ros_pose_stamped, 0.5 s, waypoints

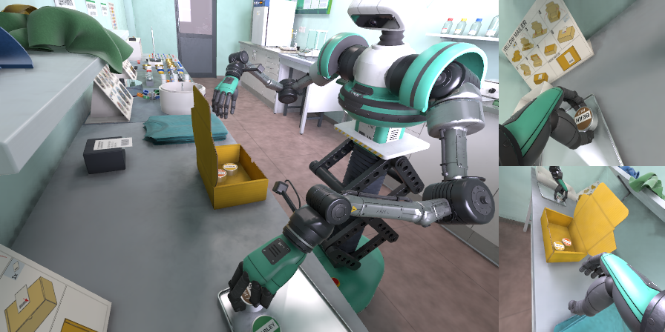R 489 -254 931, 5 7 -100, 61 78 9, 62, tips 15 8 124, 21 85 126, 4 85 125, -13 86 122, -27 88 109. L 607 405 802, 10 3 -99, -97 -21 -11, 44, tips 15 -16 124, 24 -75 125, 6 -75 125, -10 -40 62, -21 -39 56. Base. Camera 733 662 1244, -31 -81 -50, -95 32 7
right_pose: {position: {x: 0.4888, y: -0.2535, z: 0.9313}, orientation: {x: 0.325, y: 0.945, z: 0.042, w: 0.014}}
right_gripper: {position: 0.0621}
right_thumb: {thumb_x: 0.0148, thumb_y: 0.0082, thumb_z: 0.1245}
right_index: {index_x: 0.0213, index_y: 0.0851, index_z: 0.1259}
right_middle: {middle_x: 0.0045, middle_y: 0.0855, middle_z: 0.1254}
right_ring: {ring_x: -0.0127, ring_y: 0.0859, ring_z: 0.1216}
right_little: {little_x: -0.0273, little_y: 0.0878, little_z: 0.1090}
left_pose: {position: {x: 0.6067, y: 0.4048, z: 0.8022}, orientation: {x: -0.778, y: 0.626, z: -0.030, w: 0.044}}
left_gripper: {position: 0.0443}
left_thumb: {thumb_x: 0.0152, thumb_y: -0.0159, thumb_z: 0.1242}
left_index: {index_x: 0.0240, index_y: -0.0755, index_z: 0.1255}
left_middle: {middle_x: 0.0063, middle_y: -0.0750, middle_z: 0.1254}
left_ring: {ring_x: -0.0096, ring_y: -0.0401, ring_z: 0.0621}
left_little: {little_x: -0.0207, little_y: -0.0393, little_z: 0.0557}
base: {forward: 0.0000, left: 0.0000, turn_left: 0.000}

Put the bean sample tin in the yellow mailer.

right_pose: {position: {x: 0.4879, y: -0.2533, z: 0.9304}, orientation: {x: 0.325, y: 0.945, z: 0.042, w: 0.014}}
right_gripper: {position: 0.0615}
right_thumb: {thumb_x: 0.0150, thumb_y: 0.0087, thumb_z: 0.1245}
right_index: {index_x: 0.0212, index_y: 0.0853, index_z: 0.1259}
right_middle: {middle_x: 0.0045, middle_y: 0.0857, middle_z: 0.1254}
right_ring: {ring_x: -0.0127, ring_y: 0.0861, ring_z: 0.1216}
right_little: {little_x: -0.0273, little_y: 0.0879, little_z: 0.1089}
left_pose: {position: {x: 0.6035, y: 0.3954, z: 0.8522}, orientation: {x: -0.778, y: 0.626, z: -0.031, w: 0.044}}
left_gripper: {position: 0.0297}
left_thumb: {thumb_x: 0.0172, thumb_y: -0.0394, thumb_z: 0.1194}
left_index: {index_x: 0.0228, index_y: -0.0643, index_z: 0.1237}
left_middle: {middle_x: 0.0063, middle_y: -0.0623, middle_z: 0.1223}
left_ring: {ring_x: -0.0095, ring_y: -0.0409, ring_z: 0.0568}
left_little: {little_x: -0.0211, little_y: -0.0403, little_z: 0.0520}
base: {forward: 0.0000, left: 0.0005, turn_left: -0.001}
